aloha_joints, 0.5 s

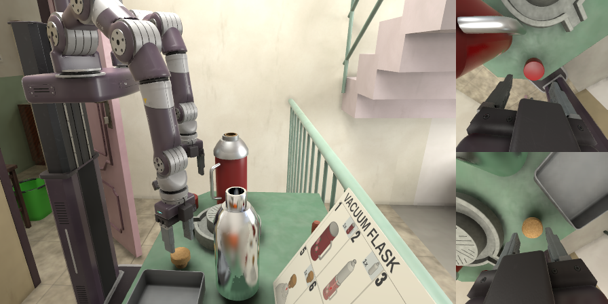R joints 35 67 44 59 2 8 -1, 356 -399 80, 1 0 -100, -59 -81 -1, 55. L joints -46 74 11 85 0 10 -8, 337 -96 134, 0 0 -100, -80 -59 0, 78. Torso joints 933. Base. Camera 520 -1014 539, -5 94 -33, 100 4 -2
[-0.800, 1.294, 0.193, 1.480, 0.002, 0.175, -0.137, 0.83, 0.619, 1.177, 0.776, 1.029, 0.031, 0.147, -0.024, 0.58, 0.933, 0.000, 0.000, 0.000]

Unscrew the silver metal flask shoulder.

[-0.764, 0.956, 0.163, 1.684, -0.006, 0.347, -0.446, 0.83, 0.455, 0.944, 1.043, 1.238, 0.005, -0.355, 0.006, 0.38, 0.933, 0.000, 0.000, 0.000]
